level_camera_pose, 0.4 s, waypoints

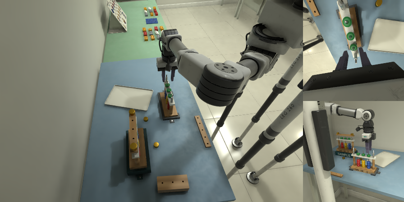R 65 554 646, 0 100 1, -99 0 -12, 34. Base. Camera 1521, -3 75 67, 100 4 0
R516639412500600501401500488034 B500500500

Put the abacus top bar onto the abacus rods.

R516628412500600501401500488034
